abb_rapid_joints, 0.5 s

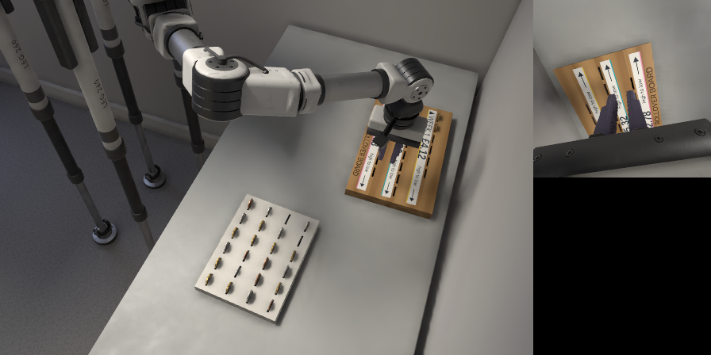R joints 41 105 -101 95 -76 77 132, 777 52 107, 1 0 -100, -99 -15 -1, 16. Torso joints 608. Base. Camera 897 -682 978, -30 51 -81, 86 51 0
MoveAbsJ [40.9,105.3,-101.2,95.1,-75.6,77.5,132.3], vmax, fine, tool0;
g_MoveTo 15.7;
Set_torso [607.9];
Set_base [0.0,0.0,0.0];

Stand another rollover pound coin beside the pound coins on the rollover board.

MoveAbsJ [59.5,106.1,-101.6,102.3,-76.1,75.7,121.5], vmax, fine, tool0;
Set_base [0.0,-0.2,0.0];
